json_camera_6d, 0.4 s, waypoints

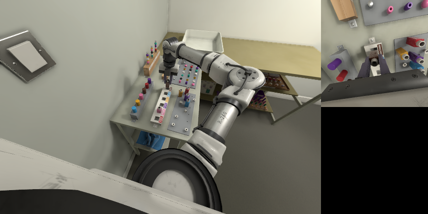R 49 -165 702, 0 61 79, 96 22 -16, 24. Camera 543, 0 -61 -79
{"arm": {"position": [0.049, -0.165, 0.702], "rotation": [0.271, -0.763, 0.587, 0.963, 0.216, -0.163], "gripper": 0.024}}

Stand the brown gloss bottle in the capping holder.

{"arm": {"position": [0.049, -0.160, 0.712], "rotation": [0.272, -0.766, 0.582, 0.962, 0.218, -0.163], "gripper": 0.018}}
